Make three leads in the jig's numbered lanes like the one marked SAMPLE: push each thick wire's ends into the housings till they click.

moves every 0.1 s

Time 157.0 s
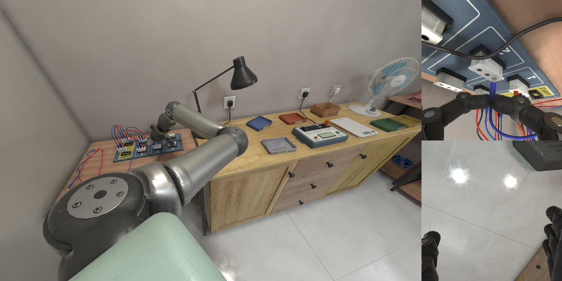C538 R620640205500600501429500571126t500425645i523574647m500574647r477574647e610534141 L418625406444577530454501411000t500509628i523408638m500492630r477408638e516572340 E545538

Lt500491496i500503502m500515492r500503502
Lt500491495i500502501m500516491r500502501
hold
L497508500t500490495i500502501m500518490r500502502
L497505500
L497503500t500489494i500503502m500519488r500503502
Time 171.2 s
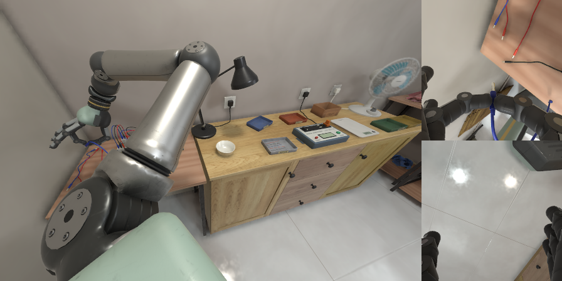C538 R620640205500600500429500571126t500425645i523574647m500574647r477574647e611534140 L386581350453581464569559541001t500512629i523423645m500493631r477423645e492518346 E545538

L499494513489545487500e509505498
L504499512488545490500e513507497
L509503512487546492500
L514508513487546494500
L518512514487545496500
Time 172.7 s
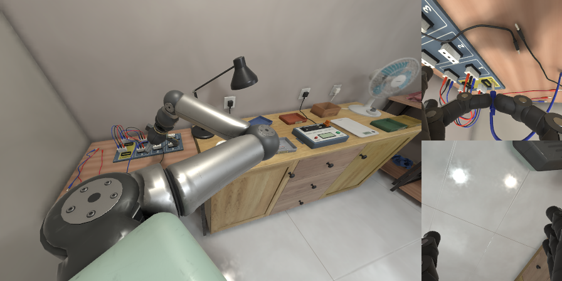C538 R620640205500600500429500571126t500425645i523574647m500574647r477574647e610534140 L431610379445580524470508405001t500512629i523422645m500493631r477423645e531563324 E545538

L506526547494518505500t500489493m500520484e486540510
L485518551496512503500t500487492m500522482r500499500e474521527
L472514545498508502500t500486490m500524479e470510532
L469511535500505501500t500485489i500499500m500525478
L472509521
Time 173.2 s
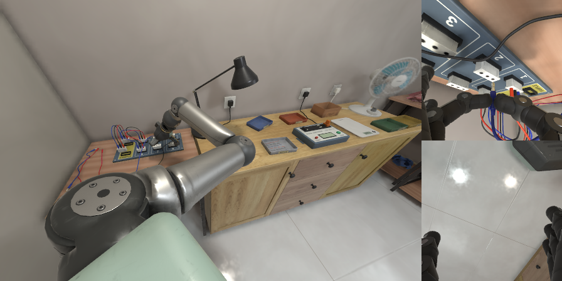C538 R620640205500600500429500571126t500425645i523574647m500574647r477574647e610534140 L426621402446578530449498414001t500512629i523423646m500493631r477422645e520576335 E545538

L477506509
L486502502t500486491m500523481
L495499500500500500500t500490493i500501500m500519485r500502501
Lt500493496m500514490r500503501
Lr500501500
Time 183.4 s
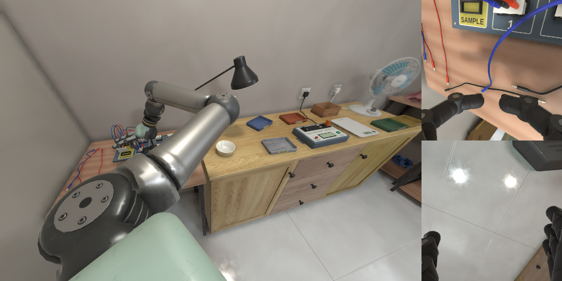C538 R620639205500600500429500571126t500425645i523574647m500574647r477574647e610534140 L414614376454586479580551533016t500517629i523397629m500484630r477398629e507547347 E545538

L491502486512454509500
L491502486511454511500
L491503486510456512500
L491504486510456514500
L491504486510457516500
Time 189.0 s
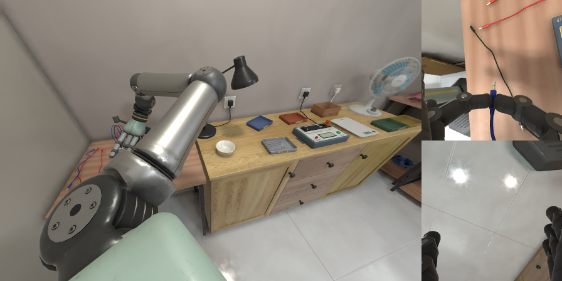C538 R620639205500600500429500571126t500425645i523574647m500574647r477574647e610533140 L410603367460582459503546589002t500512629i523414642m500492631r477422645e497531349 E545538

L514478521489546485500t500486490m500523483
L514480520488546487500t500485489m500525481
L514481521486547489500
L514483521485546491500e517497488
L514485521485546492500t500484489m500525480e517495487
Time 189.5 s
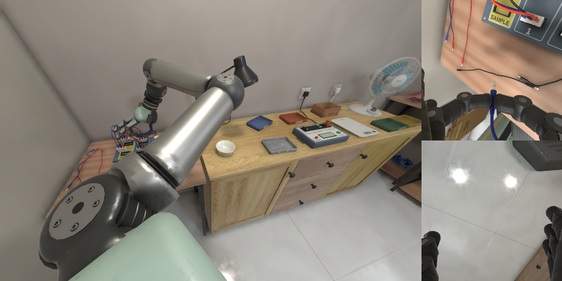C538 R620639205500600500429500571126t500425645i523574647m500574647r477574647e610534140 L419593379450584478575555538001t500512629i523414642m500493631r477422645e508534343 E545538

L514486522485546494500e516504490
L514487523483547496500e515510492
L514489524483547498500e514504490
L514491525482546500500e514505490
L513493525482545502500e511512494
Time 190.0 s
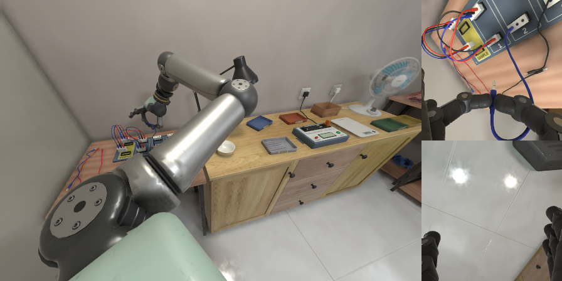C538 R620639205500600500429500571126t500425645i523574647m500574647r477574647e610533140 L427587393443582498572549451001t500511629i523414642m500493631r477422645e516536338 E545538

L511497528481546504500e510519497
L508502531480545506500e506523501
L502511534480543508500e500528506
L495520538481541509500e494529510
L488529541483537510500e487533513
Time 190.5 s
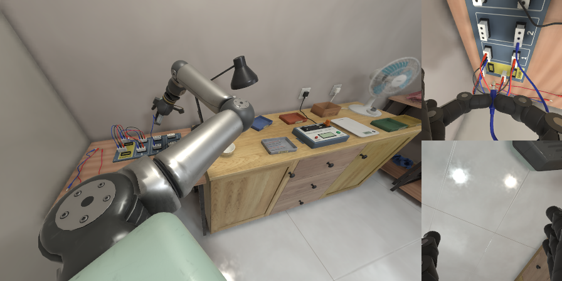C538 R620640205500600500429500571126t500425645i523574647m500574647r477574647e610534140 L429593412438577517504524403001t500511629i523414642m500492631r477422645e517549340 E545538

L484537540485532510500e483541517
L484545533487527509500
L486550525489522507500
L483547514493514505500
L478539504497508503500
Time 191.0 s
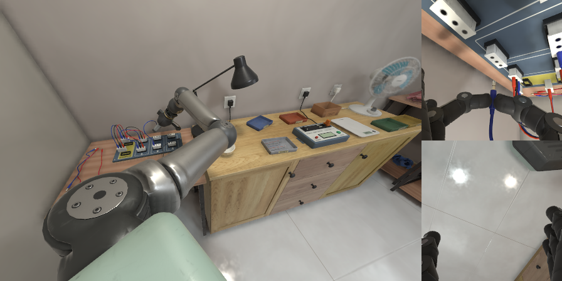C538 R620639205500600500429500571126t500425645i523574647m500574647r477574647e610533140 L420618426436573527463502407001t500511629i523414642m500492631r477422645e508570346 E545538

L476524500
L478511499t500485490m500524482r500501501
L486503499t500488493i500501500m500519487r500503501
Lt500492495m500514491
Li500501501r500501500
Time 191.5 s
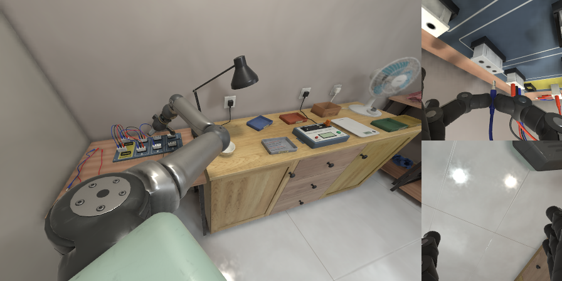C538 R620639205500600500429500571126t500425645i523574647m500574647r477574647e610533140 L413622426437572528461502408001t500511629i523415642m500493632r477425646e503575348 E545538

Li500503502
Li500502501r500498500
Li500498499
L499501500i500498499r500499500
L499504500
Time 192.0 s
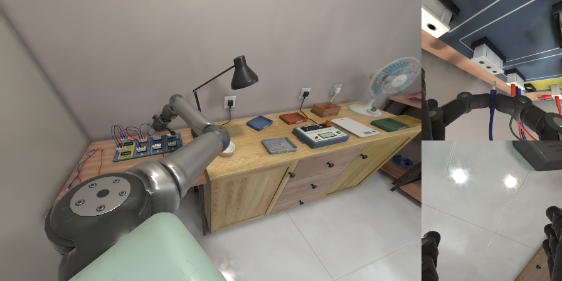C538 R620639205500600500429500571126t500425645i523574647m500574647r477574647e610533140 L413623426437572528462502408001t500511629i523414642m500493632r477422646e503575348 E545538

L499507500501500500500i500498499
L499509499
L500508499
L500507500
L500506500
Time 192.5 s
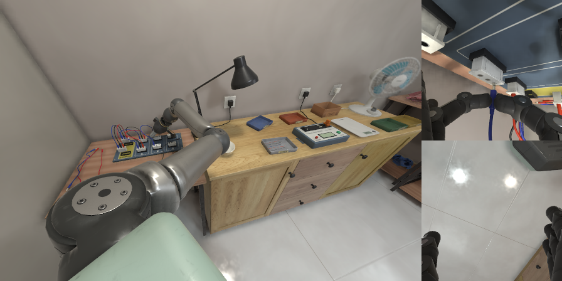C538 R620639205500600500429500571126t500425645i523574647m500574647r477574647e610533140 L413627426436572528462503408001t500511629i523412641m500492632r477423646e503578347 E545538

L500506499t500491494i500499499m500515490
L500506500t500489493m500518488
Lt500488492m500520486
Lt500486491m500522484
Lt500485490m500524482
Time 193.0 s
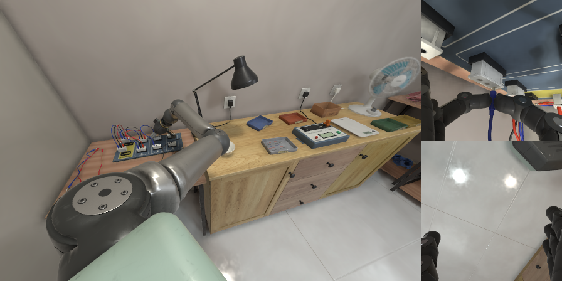C538 R620639205500600500429500571126t500425645i523574647m500574647r477574647e610533140 L413628426436572528462503408001t500511629i523415643m500492632r477423646e503579347 E545538

Lt500484488m500526479
hold
L499501500t500491495i500498499m500515491
L499500500t500500501i500499500m500501500
Lt500501500m500499500
L499500499
L499500499t500502500i500501500m500499500
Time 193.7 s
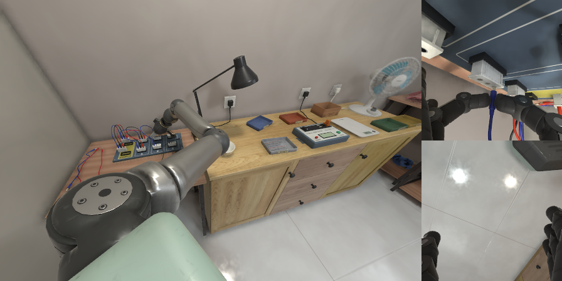C538 R620639205500600500429500571126t500425645i523574647m500574647r477574647e610533140 L413628426437572528462503408004t500512629i523415643m500491632r477423646e503578347 E545538

Lt500502500i500499500m500499500r500498499
Lt500506499i500498499m500494499r500495498
Li500490493m500494499r500486492
Lt500502500i500487491m500496499r500483490
Lr500484489
L499497500499500499500t500499500i500491492r500489492
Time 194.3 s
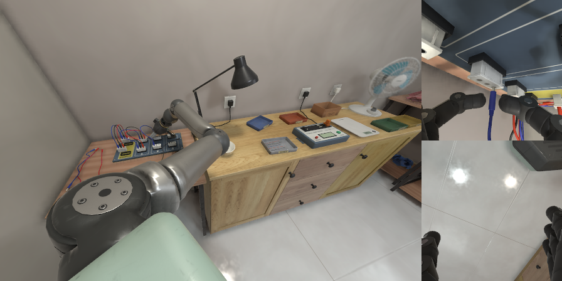C538 R620639205500600500429500571126t500425645i523574647m500574647r477574647e610533140 L413628426437572528462503408014t500517629i523405636m500486631r477407637e503578347 E545538

L498493500498500497500t500499500i500494495
L497490500497500495500r500494494e492481509
L497489500496500495500r500496496
L498492499497500496500r500497497
L498496499r500498498
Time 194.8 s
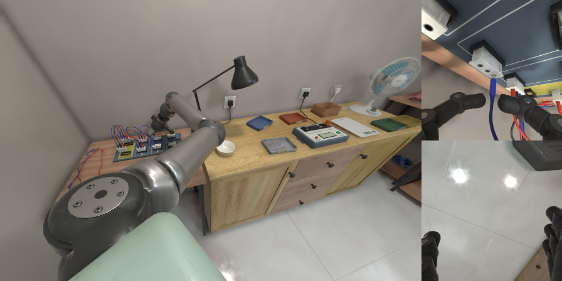C538 R620639205500600500429500571126t500425645i523574647m500574647r477574647e610533140 L412624426442578524462500408013t500516629i523398629m500486631r477401632e499571351 E545538

hold
hold
Lt500497500m500504500r500496496
Lt500495500m500505500
Lm500505500
Lt500496500m500506500
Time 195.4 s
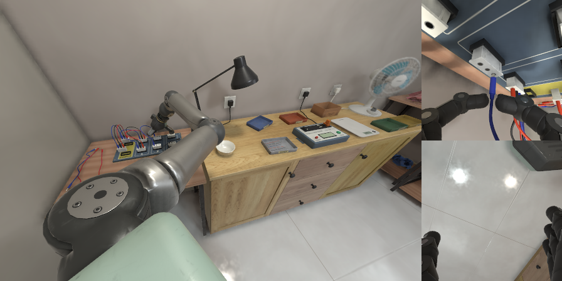C538 R620639205500600500429500571126t500425645i523574647m500574647r477574647e610533140 L412624426442578524462500408005t500513629i523398630m500490631r477402633e499571351 E545538

Lt500496500m500506500
Lt500496500m500506500
L500501499t500498498m500506497
L501503499t500491493i500502502m500516489r500498498
L501505499t500485489i500506505m500524481r500501501
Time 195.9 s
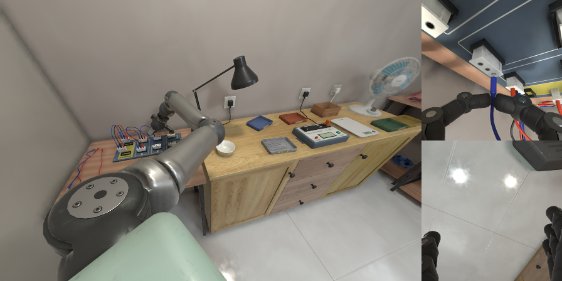C538 R620639205500600500429500571126t500425645i523574647m500574647r477574647e610534140 L412624426442578524462500408001t500511630i523398630m500492632r477402633e499571351 E545538

L501507499t500483488i500508506m500526479r500504503
L500509499i500507506r500505504
L499511500i500506505r500505504
L499512501i500507504r500505504
L498511500
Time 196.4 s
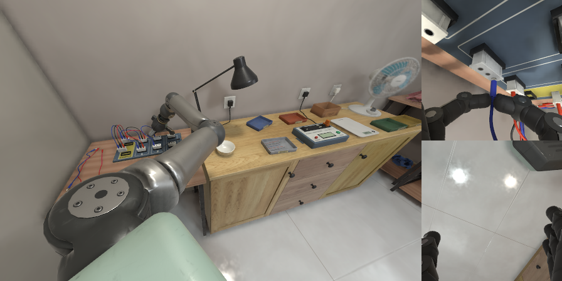C538 R620640205500600500429500571126t500425645i523574647m500574647r477574647e610534140 L412625427442578525462501408001t500511629i523408638m500492632r477409638e498572352 E545538

L498510500
L498510500
hold
hold
hold
L499508499
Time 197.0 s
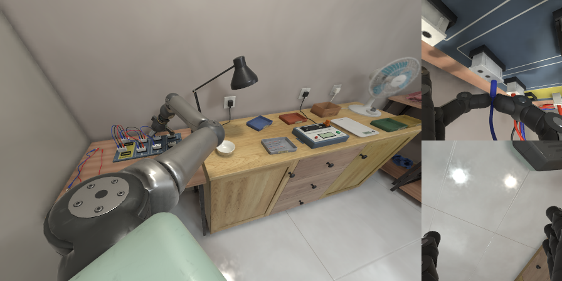C538 R620640205500600500429500571126t500425645i523574647m500574647r477574647e610534140 L412626427442578525462501408001t500511629i523417643m500492632r477413641e498572352 E545538

L499510499
L499511500
L499512500
hold
hold
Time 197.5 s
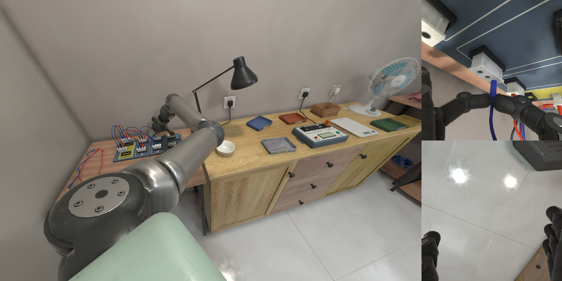C538 R620640205500600501429500571126t500425645i523574647m500574647r477574647e610534141 L412626427442577525462501408001t500511629i523417643m500492631r477413641e498573352 E545538

L499507500t500485490i500493496m500524482r500497498
L500503500t500490494m500515490r500492494
Lt500500498i500487491m500500497r500487490
L499503499t500506500i500484487m500492499
Lt500507500m500491499r500490492
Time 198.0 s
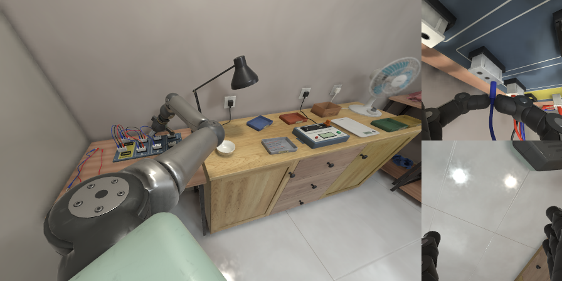C538 R620639205500600500429500571126t500425645i523574647m500574647r477574647e610533140 L412627426442578524462500408007t500513628i523404635m500489630r477403634e498572351 E545538

Lt500508501m500491501r500493494
Lt500503500i500494495m500497500r500496496
L502498499r500498498
L512495499i500497497m500501500
L522490498501499500500i500498498r500499499
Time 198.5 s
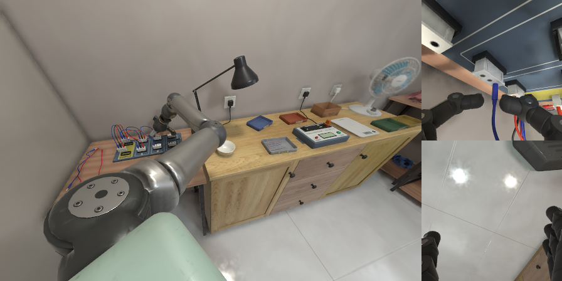C538 R620639205501600500429500571126t500425645i523574647m500574647r477574647e610533140 L416626426442578524462500408016t500518629i523399631m500484630r477398630e500572350 E545538

L523479491505491499500
L518469483510481497500e522477490
L508465477516472495500i500499499
L499466473520465494500
L494470470522461495500
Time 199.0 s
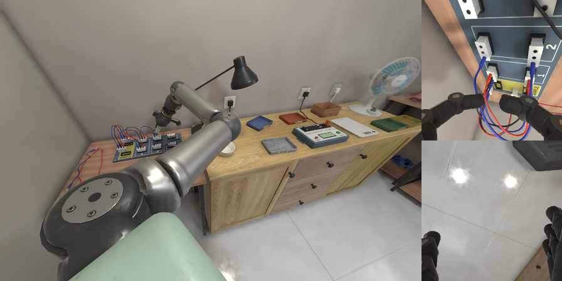C538 R620640205500600500429500571126t500425645i523574647m500574647r477574647e610534140 L421610415438577517509528404016t500518629i523398629m500484630r477398629e510562346 E545538

L493476469522460496500
L493483467523460497500
L493488466524461499500e513486490
L492492464525461500500e513488489
L492496463525461501500e512493490
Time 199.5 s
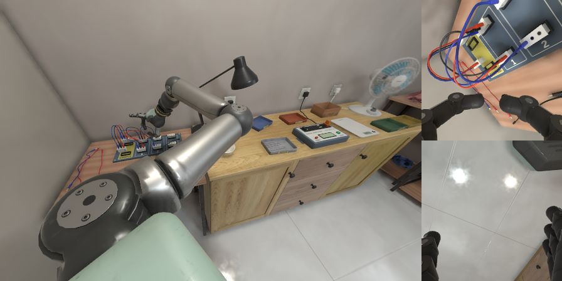C538 R620640205500600500429500571126t500425645i523574647m500574647r477574647e610534140 L417602396433574504566562457016t500518629i523397629m500484630r477398629e517553341 E545538

L492501464525462502500e511495490
L492505465525462504500
L492510465526462505500
L492514467527462506500
L493520469527463507500
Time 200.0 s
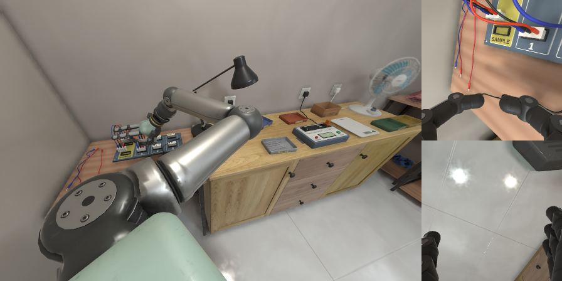C538 R620639205500600500429500571126t500425645i523574647m500574647r477574647e610533140 L413606377429570490561568540016t500518629i523397629m500484630r477398629e522552336 E545538

L494524473527464508500
L495528477527464510500
L495532479528464511500
L495534481527466512500e497509502
L495535483527467512500e495508506
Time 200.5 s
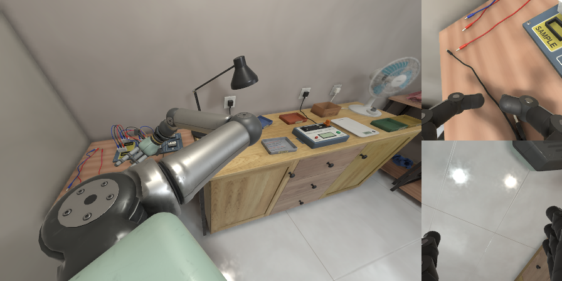C538 R620640205500600500429500571126t500425645i523574647m500574647r477574647e610534140 L411623365427564476503538592016t500518629i523397629m500484630r477398629e522557336 E545538

L496536485524471512500e494510507
L497533488519478510500e494509504
L498527493512487506500e495510504
L499521497
L502512491
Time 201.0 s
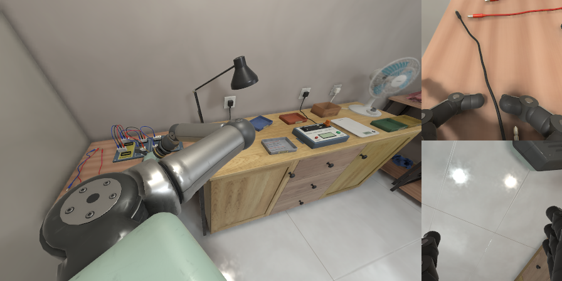C538 R620640205500600500429500571126t500425645i523574647m500574647r477574647e610534140 L410638360426561471474514596016t500518629i523397629m500484630r477398629e520563338 E545538

L504502486500500500500
L505493489
L504486499
L509485510499499502500
L514488518498499504500
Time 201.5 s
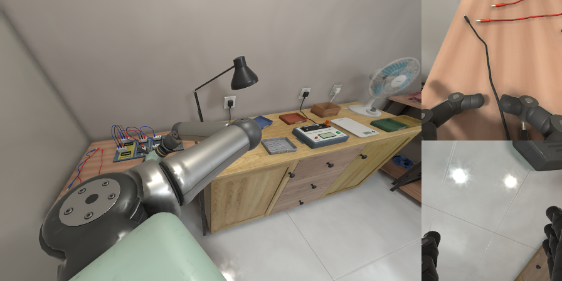C538 R620640205500600500429500571126t500425645i523574647m500574647r477574647e610534140 L414633360425559470473514595016t500518629i523397629m500484630r477398629e523561335 E545538

L517492521498499505500
L518494521499499506500
L517495520499499505500
L515495518499500505500
L512496515499500504500
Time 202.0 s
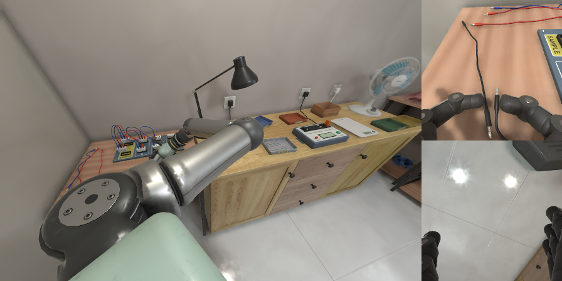C538 R620640205500600500429500571126t500425645i523574647m500574647r477574647e610534140 L424630371420550468471513595016t500518629i523397629m500484630r477398629e524560334 E545538

L509497511499500503500
L505498506
hold
hold
hold
L493507497501500497500m500501500
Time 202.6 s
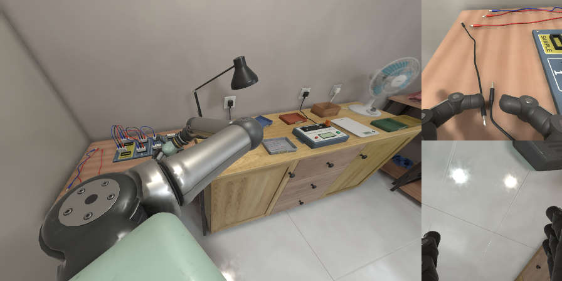C538 R620640205500600500429500571126t500425645i523574647m500574647r477574647e610534140 L426629373419549467470513594016t500518629i523397629m500484630r477398629e523560334 E545538

L488514494501500494500t500498499i500502502m500504498r500502502
L486516492502501493500t500499500i500499500m500501500r500499500
L488516493502501493500t500498499i500500501m500502499r500500501
L491515495t500496499i500503503m500505498r500503502
L494511498t500500501i500500499m500500501r500500499
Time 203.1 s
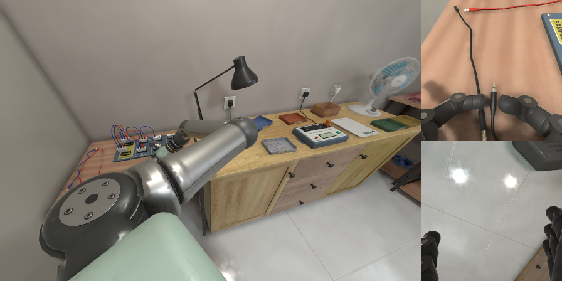C538 R620640205500600500429500571126t500425645i523574647m500574647r477574647e610534140 L421637370424557469472514595012t500516628i523398630m500486630r477398630e521561337 E545538

L497506499t500499500i500501501m500502500r500501500
Lt500501501i500498498m500497502r500500501
Lm500498501r500500501
Lt500498501m500502501r500499500
Lt500496501m500504500
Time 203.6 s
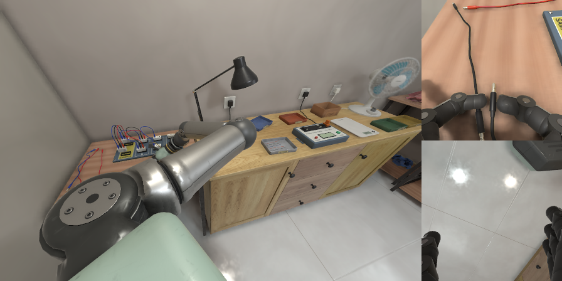C538 R620640205500600500429500571126t500425645i523574647m500574647r477574647e610534140 L420639370424558469472514595010t500515628i523398629m500487630r477397629e520562338 E545538

Lt500496501m500505500
Lt500496501m500505500
Lt500496500m500505500
Lt500499500m500502500
Lt500495497i500502502m500510494r500502502
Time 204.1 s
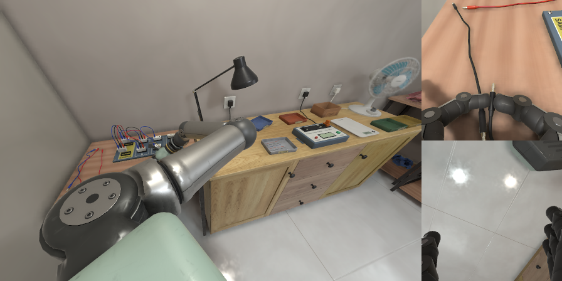C538 R620640205500600500429500571126t500425645i523574647m500574647r477574647e610534140 L419638370424558470472514595002t500511629i523397629m500492631r477397629e520562338 E545538

Lt500489493i500506505m500519487r500505504
Lt500484489m500525480r500508507
Li500506505r500507506
L499499500i500506505
L499491500i500507505r500508507
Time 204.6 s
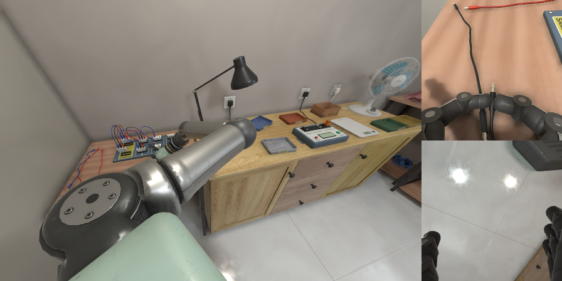C538 R620640205500600500429500571126t500425645i523574647m500574647r477574647e610534140 L420638370425558469472515595001t500511629i523404635m500492631r477400631e520562338 E545538

L498483500501501500500i500507505r500509507
L499479499t500485489i500507504m500523482r500508506
L500483499t500488492i500507504m500519487r500507505
L500491500t500492495i500507504m500513492
Li500507504r500502501
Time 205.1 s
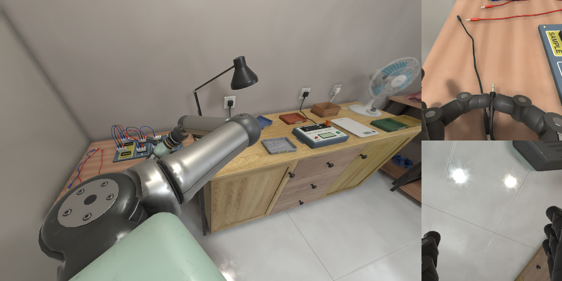C538 R620640205500600500429500571126t500425645i523574647m500574647r477574647e610534140 L420630370424558470473514595001t500511629i523415642m500492631r477412640e522558336 E545538

Li500506503
hold
hold
hold
Li500502500
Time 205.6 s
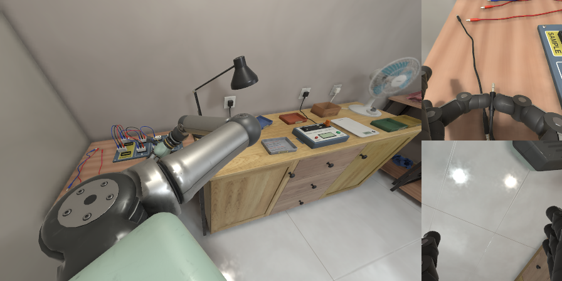C538 R620640205500600500429500571126t500425645i523574647m500574647r477574647e610534140 L420630370424558470473514595001t500511629i523421645m500492631r477416643e522558336 E545538

L498498499
L496489495496504498500e504495497
L494478490492509495500e508492492
L492466485488514493500e511489487
L490457481485517492500e512488485
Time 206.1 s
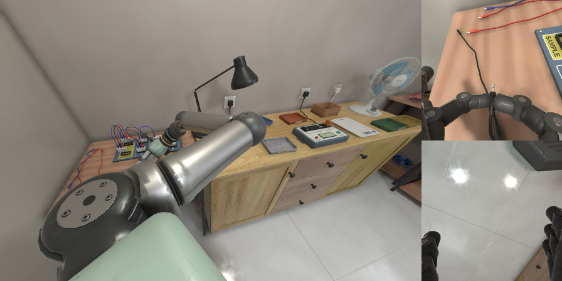C538 R620640205500600500429500571126t500425645i523574647m500574647r477574647e610534140 L418621366424560473486526596001t500511629i523423645m500492631r477416643e525555333 E545538

L487452480482521491500t500490494i500499500m500516490r500495497
L483450481480524490500t500489493m500518488
L477452485478526490500t500487491m500520485
L472456488476528491500t500486490m500522483
L467461491475529491500t500484489m500524481
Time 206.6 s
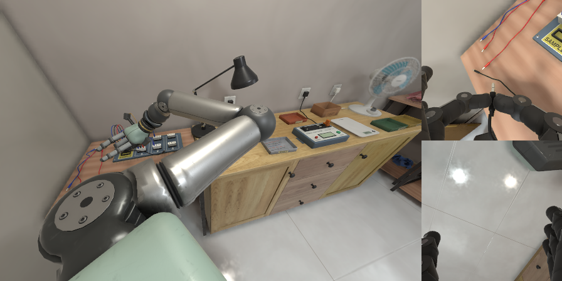C538 R620639205500600500429500571126t500425645i523574647m500574647r477574647e610533140 L407595358426565484534558574001t500511630i523422645m500492632r477412640e527548330 E545538

L465465495475531492500t500484488m500525480e479482519
L465469499474534492500e477478520
L469474502473535493500
L480482505473537495500
L492490509473539496500
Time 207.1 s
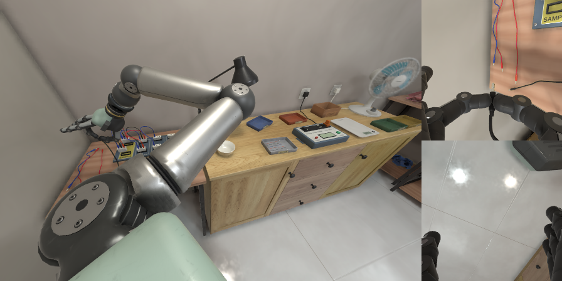C538 R620639205500600500429500571126t500425645i523574647m500574647r477574647e611534140 L392580358429570497570571506001t500511630i523422645m500492632r477411640e515538340 E545538

L507500513473540497500
L520509515474539499500
L530516517476537500500e519513486
L536522517477535501500e523515481
L539526516479533501500
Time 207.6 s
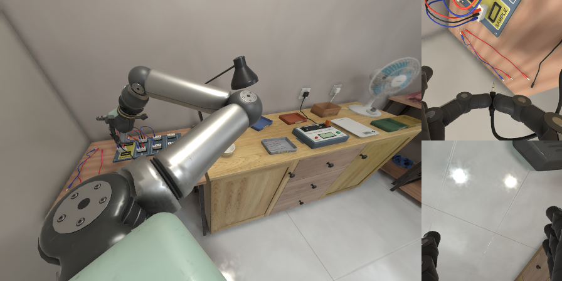C538 R620640205500600500429500571126t500425645i523574647m500574647r477574647e610534140 L404586367434574512547553430001t500511630i523422645m500492632r477411640e521543336 E545538

L541529516481532502500
L542531514483529503500
L543532514484527503500
L542533516485526503500t500485489i500501501m500524482
L539534519486526504500t500484489m500525481
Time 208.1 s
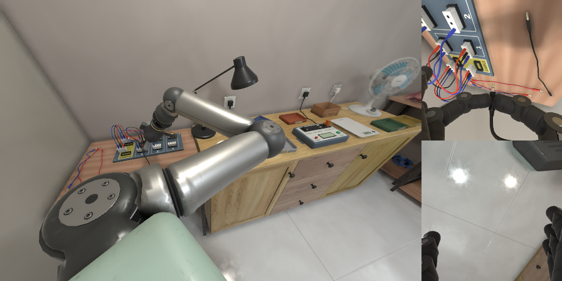C538 R620640205500600500429500571126t500425645i523574647m500574647r477574647e610534140 L428603375439576522497525403001t500511630i523422645m500492632r477411640e533557321 E545538

L530534528487525504500t500485489m500524482e507521487
L518531537488524504500t500488492i500502501m500519487r500501501
L499524546490519504500t500490494m500515490
L482517549493513503500t500489493i500501500m500518488
L473513542496509501500t500487492m500520486r500499499
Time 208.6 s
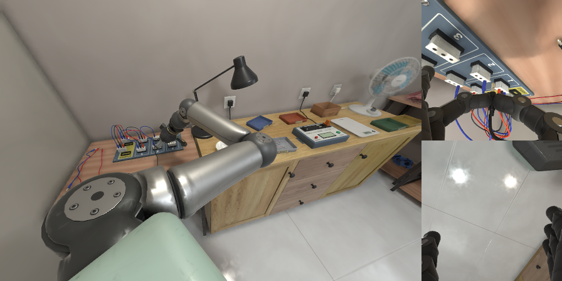C538 R620639205500600500429500571126t500425645i523574647m500574647r477574647e610534140 L434618396442577529459503409001t500511630i523424646m500492632r477413641e529567326 E545538

L470511532498506500500t500486490i500499499m500522483e473504531
L473509518500503500500t500484489m500524481r500501500e480503521
L479506507t500483487m500526479r500503502
L488502502t500484489m500524481r500504502
Lt500488491i500501501m500520486r500505503
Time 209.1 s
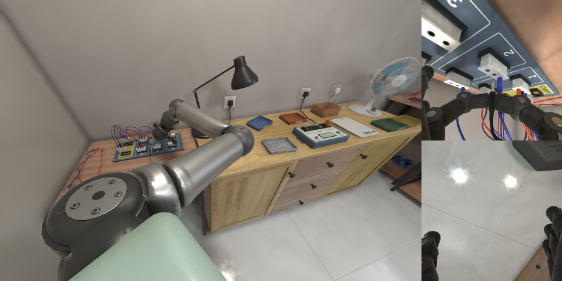C538 R620639205500600500429500571126t500425645i523574647m500574647r477574647e610534140 L422623406444577531454501411001t500511630i523423645m500492632r477415642e519569337 E545538

L499500499t500491494i500502501m500515491
Li500501501r500503501
Lr500501500
Li500499499
L499501500r500502501
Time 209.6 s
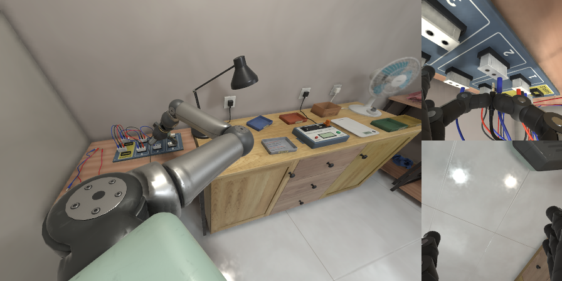C538 R620639205500600500429500571126t500425645i523574647m500574647r477574647e610534140 L422623406444577531453501412001t500511630i523424646m500492632r477419644e519569337 E545538

L499504500500500499500
L499507499
L498508499500500499500
L499508500
L499507500
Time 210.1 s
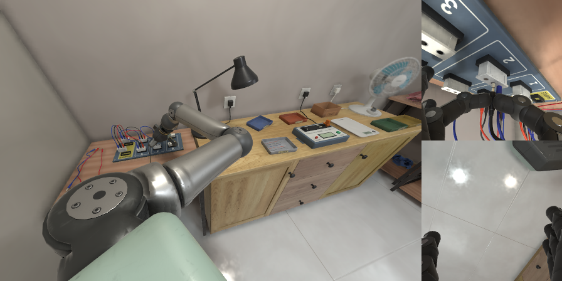C538 R620639205500600500429500571126t500425645i523574647m500574647r477574647e610534140 L422627406445577531453502412001t500511630i523423645m500492632r477421645e519571337 E545538

L499506500
L499506499t500490494i500499500m500516490
L499506499t500489492m500518487
Lt500487491m500520485
Lt500486490m500523483
